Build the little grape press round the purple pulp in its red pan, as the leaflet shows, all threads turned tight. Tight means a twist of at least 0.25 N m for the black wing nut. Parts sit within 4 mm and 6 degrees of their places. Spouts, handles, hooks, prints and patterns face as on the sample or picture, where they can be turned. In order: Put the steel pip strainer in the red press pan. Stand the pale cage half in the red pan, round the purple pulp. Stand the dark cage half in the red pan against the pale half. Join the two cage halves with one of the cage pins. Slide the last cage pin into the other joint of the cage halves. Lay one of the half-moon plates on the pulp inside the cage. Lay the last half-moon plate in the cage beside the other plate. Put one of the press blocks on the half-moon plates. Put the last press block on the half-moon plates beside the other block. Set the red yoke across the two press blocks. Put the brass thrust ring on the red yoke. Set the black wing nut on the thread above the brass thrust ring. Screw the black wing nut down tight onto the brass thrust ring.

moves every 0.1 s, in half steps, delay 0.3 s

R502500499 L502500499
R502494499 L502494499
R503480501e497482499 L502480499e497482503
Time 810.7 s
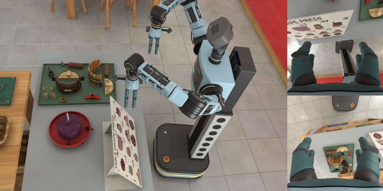C552 R541775557500600500499500400112t519434631i519566631m481566631r481434631e588729618 L511769458500600500501500600112t519566631i519434631m481434631r481566631e576729419

R503460501e499464498 L504460501e499464503
R504448501e499450498 L504448501e499450503
R504448499e497446499 L504448501e498448501
R504460499e497456499 L503460501e496458499
hold
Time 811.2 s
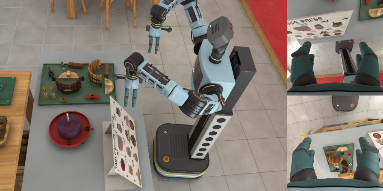C552 R541771557500600500499500400112t519434631i519566631m481566631r481434631e588725618 L511766458500600500501500600112t519566631i519434631m481434631r481566631e576725419

L502490499
hold
hold
hold
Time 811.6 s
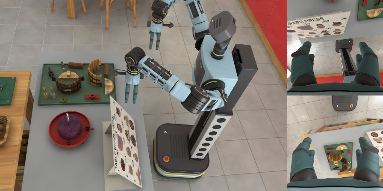C552 R541766557500600500499500400112t519434631i519566631m481566631r481434631e588719618 L512760458500600500501500600112t519566631i519434631m481434631r481566631e576719419

hold
hold
B500499504
B501496511
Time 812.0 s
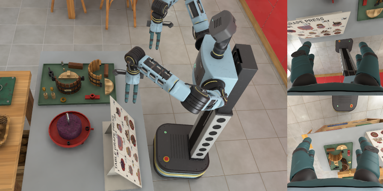C552 R541765557500600500499500400112t519434631i519566631m481566631r481434631e588719618 L512760458500600500501500600112t519566631i519434631m481434631r481566631e576719418

B501492520
B501489529
B502486538
B503484545
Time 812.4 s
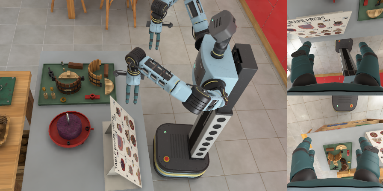C552 R540765556500600500502500400112t519434631i519566631m481566631r481434631e584719618 L513760455500600500498500600112t519566631i519434631m481434631r481566631e578719418

B503481552
B504479559
B505476566
B505474572
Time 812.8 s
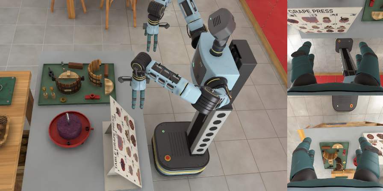C552 R535765551500600500512500401112t519434631i519566631m481566631r481434631e575719618 L519760449500600500488500599112t519566631i519434631m481434631r481566631e586719418

L501500502 B505472576
B505471579
B506470582
B506470584
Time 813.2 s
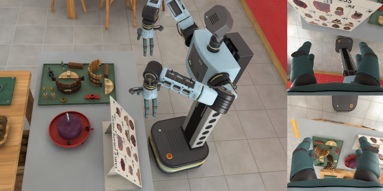C552 R527765541500600500532500405112t519434631i519566631m481566631r481434631e554719614 L532760437500600500468500595112t519566631i519434631m481434631r481566631e603719421

B507470585
B506470585
B506469585
B506470583
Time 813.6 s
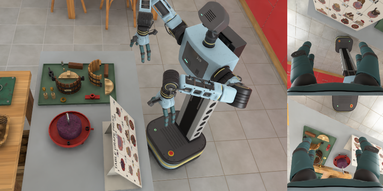C552 R520765526500600500556500417112t519434631i519566631m481566631r481434631e524719601 L553760427500600500444500583112t519566631i519434631m481434631r481566631e628720431

B506471579
B505473575
B505474571
B504476566
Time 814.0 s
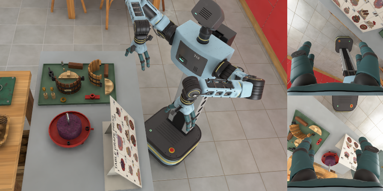C552 R518765510500600500574500433112t519434631i519566631m481566631r481434631e503719585 L573760422500600500426500567112t519566631i519434631m481434631r481566631e645719444

B504479560
B503481553
B503484545
B502487537
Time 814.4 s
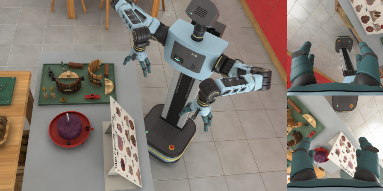C552 R518765499500600500585500447112t519434631i519566631m481566631r481434631e492719572 L588760422500600500415500553112t519566631i519434631m481434631r481566631e654719455

B502490529
B501492520
B500495511
hold
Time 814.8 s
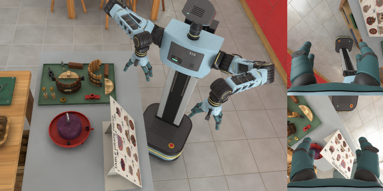C552 R520765491500600500591500458112t519434631i519566631m481566631r481434631e484719559 L599760423500600500409500542112t519566631i519434631m481434631r481566631e661719465

hold
hold
hold
hold
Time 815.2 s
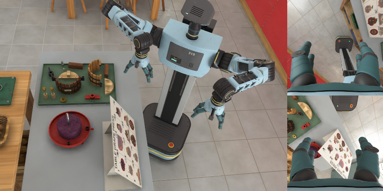C552 R520765489500600500592500461112t519434631i519566631m481566631r481434631e482719555 L601760424500600500408500539112t519566631i519434631m481434631r481566631e662719468

hold
hold
hold
hold
hold
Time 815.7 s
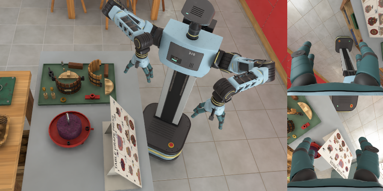C552 R521765489500600500592500461112t519434631i519566631m481566631r481434631e482719555 L601760424500600500408500539112t519566631i519434631m481434631r481566631e662719468

Re515480507
Re532460518
Re548442527
Re562436531
Re570434530
R497500510t500511500i500490500m500490500r500510500e558452530
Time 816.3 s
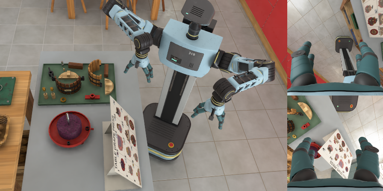C552 R521766489500600500592500461112t519434631i519566631m481566631r481434631e486715558 L601760424500600500408500539112t519566631i519434631m481434631r481566631e662719468

R487506524498498501500t500512500i500488500m500488500r500512500e522480532
R473518548500494500500t500511500i500489500m500489500r500511500
R455530577500490500500t500510499i500490499m500490499r500510499
R441542602500488500500t500511500i500489500m500489500r500511500
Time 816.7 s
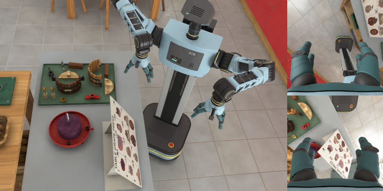C552 R521766490500600500592500461106t519440632i519561632m481561632r481439632e495706563 L601760424500600500408500539112t519566631i519434631m481434631r481566631e662720468

R434548619500486500500t500511500i500489500m500489500r500511500
R430552627500486500500t500512500i500489500m500489500r500511500e423624612
R431554629503486501500t500512500i500489500m500489500r500511500e415672607
R437550616503486501500t500512500i500489500m500489500r500511500e426694584
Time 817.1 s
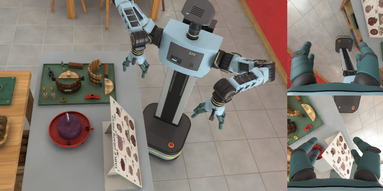C552 R514770502500600500594499465079t519454631i519548631m481548631r481452631e487714577 L601760424500600500408500539112t519566631i519434631m481434631r481566631e662719468

R450542592503486503500t500512500i500489500m500488500r500511500e460654565
R463534570503486503500t500512500i500488500m500488500r500512500e503578563
R470528558504488505500t500506500i500488500m500488500r500512500e538508576
R468526558503492503500t500506500i500494500m500494500r500506500e561476589
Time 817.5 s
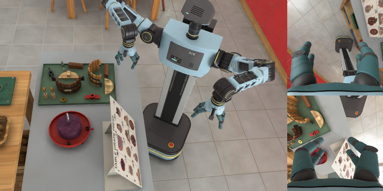C552 R504778519501600499596498471055t519466631i519537631m481537631r481463631e477736591 L601760424500600500408500539112t519566631i519434631m481434631r481566631e662719468

R453530572501492502500t500503500i500494500m500494500r500506500e585474601
R434540589501490502500t500504499i500494499m500495499r500506499e605480611
R417550600500486500500t500501500i500497500m500497500r500503500e612494606
R408554605500484500500i500498500r500502500e606504588
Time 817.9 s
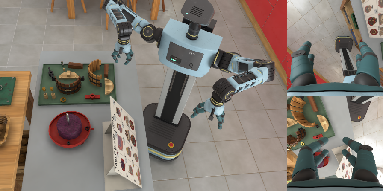C552 R498783529500600500598500478033t519477631i519525632m481525632r481475632e480743603 L601760424500600500408500539112t519566631i519434631m481434631r481566631e662720468

R400556599501484502500e587508565
R393556593501484502500e564508543
R389556586501484504500e538510525
R382556580501482504500
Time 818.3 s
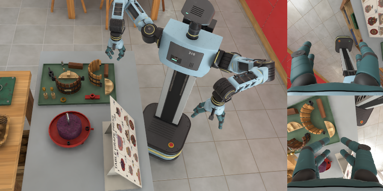C552 R486790544501600499599499485026t519479631i519521631m481521631r481479631e498741619 L601760424500600500408500539112t519566631i519434631m481434631r481566631e662720468

R376556574501482504500
R371556567503482503500
R368556558503484503500
R365556550503484503500
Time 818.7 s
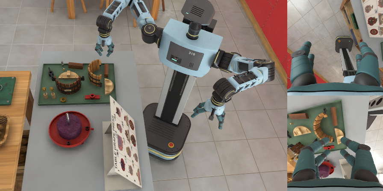C552 R467800559502600499600498495026t519479631i519521631m481521631r481479631e506743625 L601760424500600500408500539112t519566631i519434631m481434631r481566631e662720468

R362554543501484504500
R362554536501484504500
R360552531502484506500
R360554529501484504500
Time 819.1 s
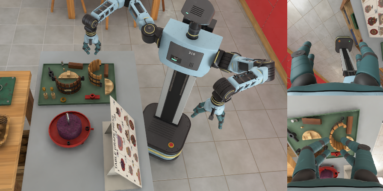C552 R446810569502600499600498504026t519479631i519521631m481521631r481479631e498745621 L601760424500600500408500539112t519566631i519434631m481434631r481566631e662720468

R361556526501486504500
R364562523501486504500
R376568521501486504500
R392572517501488504500
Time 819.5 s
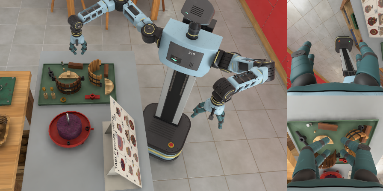C552 R423818574502600499599498513026t519479631i519521631m481521631r481479631e485750612 L601760424500600500408500539112t519566631i519434631m481434631r481566631e662720468

R422564513
R451554507502494506500
R477534502
R493518498
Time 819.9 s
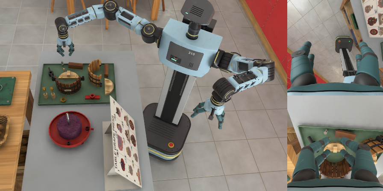C552 R404829578502600499598498520026t519479631i519521631m481521631r481479631e474759597 L601760424500600500408500539112t519566631i519434631m481434631r481566631e662720468

hold
hold
hold
hold
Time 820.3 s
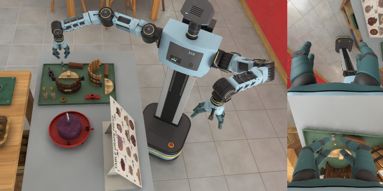C552 R399835579501600500597499522026t519479631i519521631m481521631r481479631e472761593 L601760424500600500408500539112t519566631i519434631m481434631r481566631e662720468

hold
hold
R504496501
hold
R504496501
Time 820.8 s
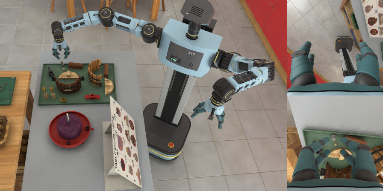C552 R399835579500600500597500522026t519479631i519521631m481521631r481479631e472761593 L601760424500600500408500539112t519566631i519434631m481434631r481566631e662720468

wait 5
R502508495
R504518486
R502536476498498501500
R502550470498496501500
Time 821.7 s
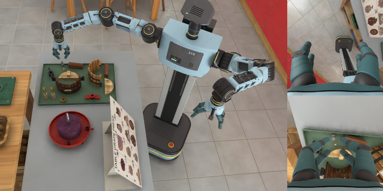C552 R399835579500600500597500522026t519479631i519521631m481521631r481479631e472761593 L601760424500600500408500539112t519566631i519434631m481434631r481566631e662720468

R502558476
R502556487
R502546495
R504534499
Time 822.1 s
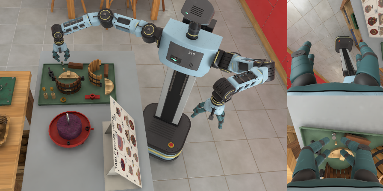C552 R399840575500600500597500523026t519479631i519521631m481521631r481479631e471763591 L601760424500600500408500539112t519566631i519434631m481434631r481566631e662720468

R503520501500500500500
hold
hold
hold
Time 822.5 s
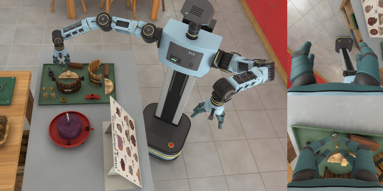C552 R399849574500600499597500524026t519479631i519521631m481521631r481479631e470767586 L601760424500600500408500539112t519566631i519434631m481434631r481566631e662720468

hold
Rt500506500i500494500m500494500r500506500
hold
Rt500506500i500494500m500494500r500506500
Rt500506500i500494500m500494500r500506500
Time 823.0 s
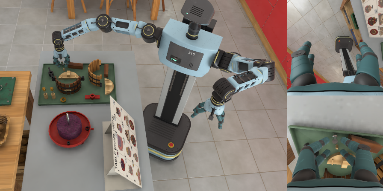C552 R399850574500600500597500524025t519479631i519521631m481521631r481479631e470767585 L601760424500600500408500539112t519566631i519434631m481434631r481566631e662720468

Rt500506500i500494500m500494500r500506500
Rt500506500i500494500m500494500r500506500
Rt500500499i500499500m500494500r500506500
Ri500499499m500494500r500506500
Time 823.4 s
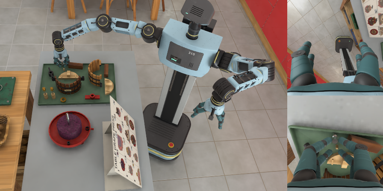C552 R399850574500600500597500524012t519486631i519515631m481515631r481485631e470767585 L601760424500600500408500539112t519566631i519434631m481434631r481566631e662720468

Rt500503499i500495498m500498499r500502499
Rt500509497i500488495m500493496r500507496
Rt500514495i500482492m500486492r500513492
Rt500515493i500477489m500482490r500517490
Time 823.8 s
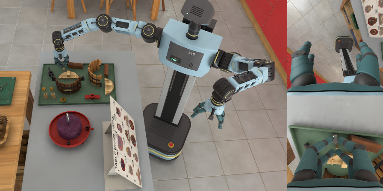C552 R399850574500600500597500524011t519487631i519514632m481508632r481493632e470767585 L601760424500600500408500539112t519566631i519434631m481434631r481566631e662720468

hold
Rt500514494m500484491
hold
hold
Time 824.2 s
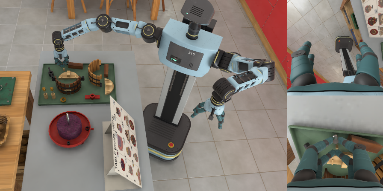C552 R399850574500600500597500524007t519490631i519513632m481506630r481495630e470767586 L601760424500600500408500539112t519566631i519434631m481434631r481566631e662720468

R504484501
R504468501
R504438499
R505412496500498500500
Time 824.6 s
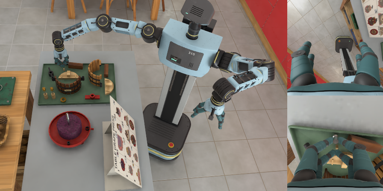C552 R399850574500600500597500524007t519490631i519513632m481506630r481495630e470767586 L601760424500600500408500539112t519566631i519434631m481434631r481566631e662720468

R510388486500492500500
R520374472500486500500
R531376451500474500500
R542388428500464500500e509486526
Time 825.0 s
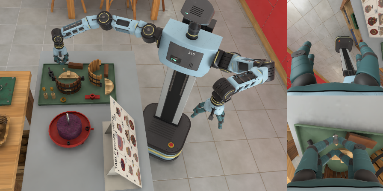C552 R399842573500600500597500524007t519490631i519513632m481506630r481495630e471764589 L601760424500600500408500539112t519566631i519434631m481434631r481566631e662720468

R554412407500454500500
R562436389500446500500
R570460380499442498500
R571478373499440498500
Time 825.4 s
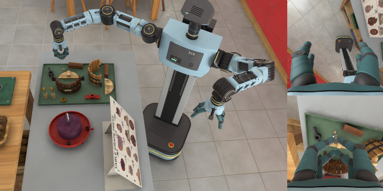C552 R404822565500600500592500538007t519490631i519513632m481506630r481495630e474759596 L601760424500600500408500539112t519566631i519434631m481434631r481566631e662719468

R573490370499438498500
R574496369499438498500
R575498371499436498500
R575498371497438499500
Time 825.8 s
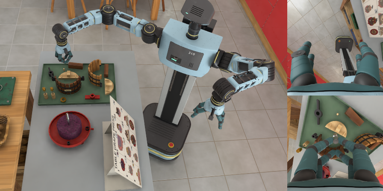C552 R414815545500600500576500565007t519490631i519513632m481506630r481495630e473759593 L601760424500600500408500539112t519566631i519434631m481434631r481566631e662719468

R573498372498438501500
R573498372498438501500
R573498372500438500500
R573498372499438498500
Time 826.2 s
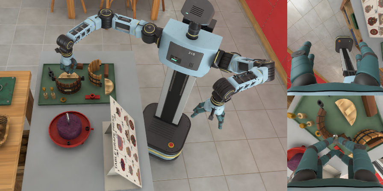C552 R424815524500600500549500587007t519490631i519513632m481506630r481495630e469762585 L601760424500600500408500539112t519566631i519434631m481434631r481566631e662719468

R573498372499438498500
R573498370497438499500
R573498372498438501500e505510394
R573500372498438501500
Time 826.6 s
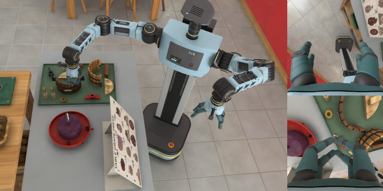C552 R435815504501600501517499598007t519490631i519513632m481506630r481495630e467765571 L601760424500600500408500539112t519566631i519434631m481434631r481566631e662719468

R573504372498438501500
R571514373498440501500
R569532378498442501500
R564552388498446501500
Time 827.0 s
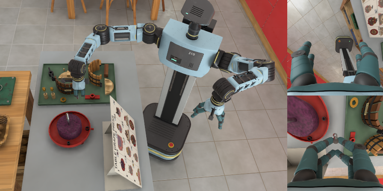C552 R446815483501600501483499599007t519490631i519513632m481506630r481495630e468767553 L601760424500600500408500539112t519566631i519434631m481434631r481566631e662719468

R553572411498456501500
R539584437498468501500
R523576464498480501500
R511560483
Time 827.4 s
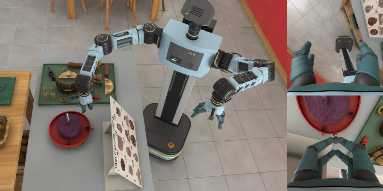C552 R456821463501600501453500588007t519490631i519513632m481506630r481495630e474770536 L601760424500600500408500539112t519566631i519434631m481434631r481566631e662719468

R503536497
R503518501
hold
hold
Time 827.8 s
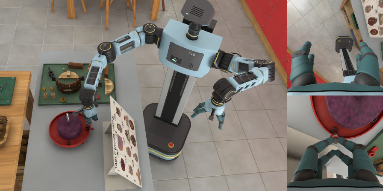C552 R460833456501600501443500582007t519490631i519513632m481506630r481495630e477774531 L601760424500600500408500539112t519566631i519434631m481434631r481566631e662719468

hold
hold
hold
hold
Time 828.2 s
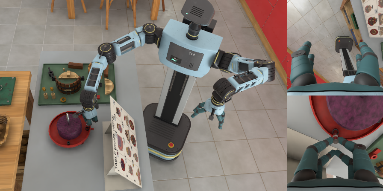C552 R460834456501600500443500582007t519490631i519513632m481506630r481495630e477774531 L601760424500600500408500539112t519566631i519434631m481434631r481566631e662719468

R499498504
hold
hold
R501498504
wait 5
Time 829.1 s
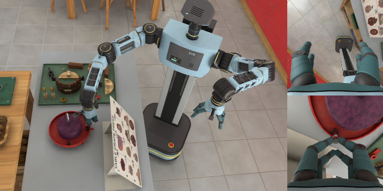C552 R460834456501600500443500582007t519490631i519513632m481506630r481495630e477774531 L601760424500600500408500539112t519566631i519434631m481434631r481566631e662719468

R503512501501500502500
R502526499
R502534499
R500534500
R500530500
R501526502t500513495
R503518501
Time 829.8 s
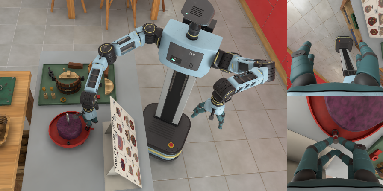C552 R460838456500600501443499582007t519490631i519513632m481506630r481495630e478776530 L601760424500600500408500539112t519566631i519434631m481434631r481566631e662719468

hold
hold
hold
Rt500510496i500482492m500488494r500512494
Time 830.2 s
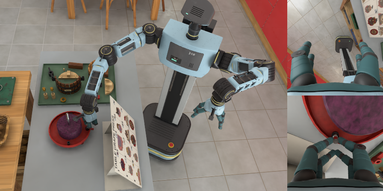C552 R460842456500600501443499582007t519490631i519513632m481506630r481495630e479777529 L601760424500600500408500539112t519566631i519434631m481434631r481566631e662719468

Rt500503499i500494498m500496498r500504498
Rt500499500i500501500m500501500r500499500
Rt500497500i500503500m500503500r500497500
Rt500495500i500505500m500505500r500495500
Rt500490499i500509499m500511500r500489500
Rt500492499i500506499m500511501r500489501
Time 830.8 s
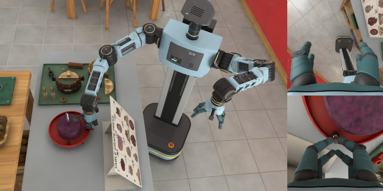C552 R460842456500600501443499582011t519488632i519515632m481508630r481493630e479777529 L601760424500600500408500539112t519566631i519434631m481434631r481566631e662720468

Rt500496500i500503499r500491501
Ri500499500
Ri500499500
hold
